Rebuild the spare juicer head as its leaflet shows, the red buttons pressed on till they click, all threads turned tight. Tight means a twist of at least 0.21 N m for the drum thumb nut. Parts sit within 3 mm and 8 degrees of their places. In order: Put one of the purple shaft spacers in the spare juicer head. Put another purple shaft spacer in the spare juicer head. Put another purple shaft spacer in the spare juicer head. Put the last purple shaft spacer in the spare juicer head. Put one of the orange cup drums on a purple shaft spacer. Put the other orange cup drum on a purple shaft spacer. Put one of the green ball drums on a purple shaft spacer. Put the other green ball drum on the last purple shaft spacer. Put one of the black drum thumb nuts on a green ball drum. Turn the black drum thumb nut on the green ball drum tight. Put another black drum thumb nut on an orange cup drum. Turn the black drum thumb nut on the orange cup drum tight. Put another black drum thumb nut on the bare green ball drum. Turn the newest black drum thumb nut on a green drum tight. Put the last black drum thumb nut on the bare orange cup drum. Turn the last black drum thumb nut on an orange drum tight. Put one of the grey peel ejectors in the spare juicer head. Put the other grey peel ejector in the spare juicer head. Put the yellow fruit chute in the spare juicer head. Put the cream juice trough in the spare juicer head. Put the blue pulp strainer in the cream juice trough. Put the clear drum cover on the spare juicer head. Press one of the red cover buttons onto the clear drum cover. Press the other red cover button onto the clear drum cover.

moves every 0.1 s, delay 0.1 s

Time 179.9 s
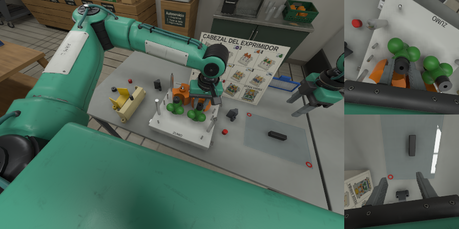C557 R621598319500600500477500403059e658535234 L531604327500600501404500528029e442541354

L499499499500554501500
L499499499500554501500e500504501
L499499499500555500500
L499499499500554500500
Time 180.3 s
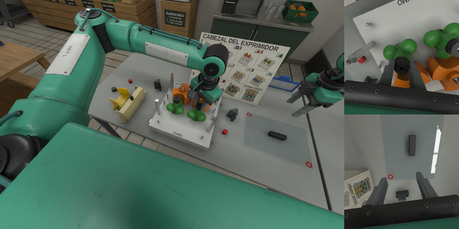C557 R621598319500600500477500403059e658535234 L531605327500600501455499589029e442543354

L499499499500550500500e501503500
L499499499500531500500
L499499499500511500500
hold
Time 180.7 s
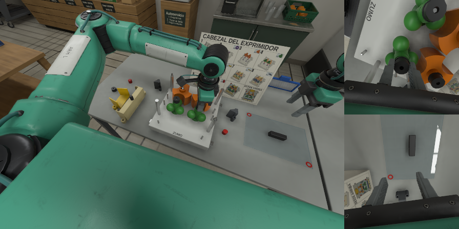C557 R621598319500600500477500403059e658535234 L531604327500600501512499599029e442544354

hold
L499499499500497500512
L499499499500491500500
L499499499500473500500
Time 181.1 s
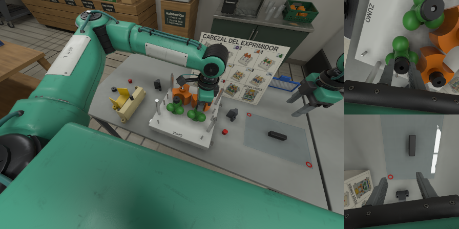C557 R621598319500600500477500403059e658535234 L531604327500600501509499600040e442544354

L499499499500456500500e500498500
L499499499500448500500
L498499500500446500500e502496499
L498499500501446500500
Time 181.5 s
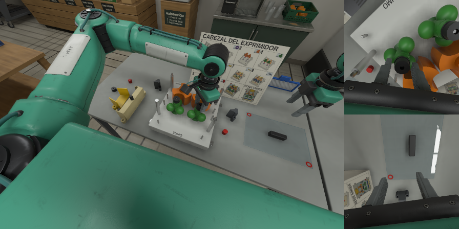C557 R621598319500600500477500403059e658535234 L531604327500600501446499584041e442542354

L499499500501446500500
L499499499500446500500e502494499
L499499499500446500500
L499499499500446500500
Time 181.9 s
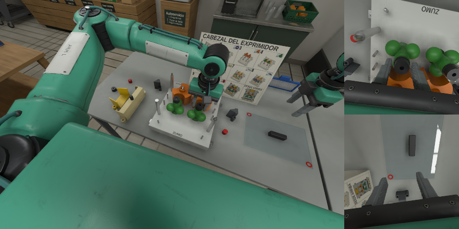C557 R621597319500600500477500403059e658535234 L531604328499600501402499519041e443540354

L498499499500446500500
L498499500501446500500e499495500
L499499500501446500500
L499499499500446500500e501494499
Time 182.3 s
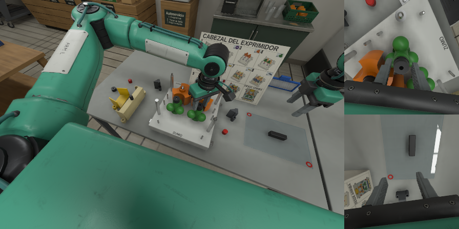C557 R621598319500600500477500403059e658535234 L531604328499600501419500441041e443538354

L499500499500446499500
L499499500501446499500
L498499499500446500500e501494499
L498499499500446500500
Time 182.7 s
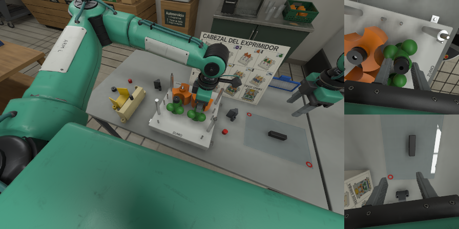C557 R621597319500600500477500403059e658535234 L531604327500600501487501401041e443535353

L499499499500447500500
L499500499500446500500e501494499
L499500500500446500500
L499499500500446499500
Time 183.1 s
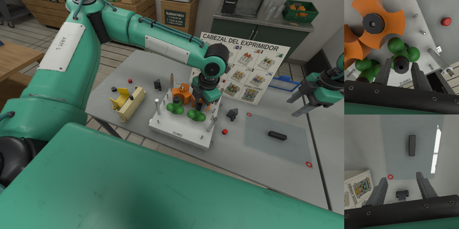C557 R621597319500600500477500403059e658535234 L531604327499600501563501423041e443533353

L499499499500446499500e502493498
L498499499500446500500
L499499499501446500500
L499500499501446500500e503492498
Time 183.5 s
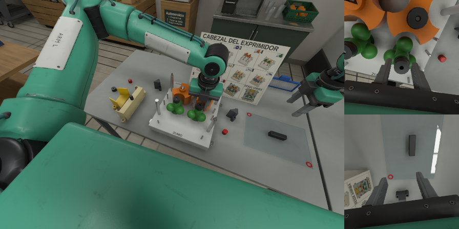C557 R621597319500600500477500403059e658535234 L531604328499600501600501493041e444530352

L499499499500446500500
L499498500500446499500
L498499499500450499500e500492498
L498500499500469500500
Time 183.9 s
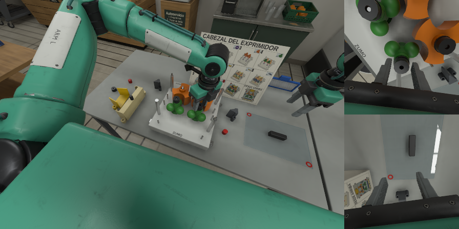C557 R621598319500600500477500403059e658535234 L531604328500600501574500567041e444526351

L499499499500489500500
hold
hold
L498499500500503500460
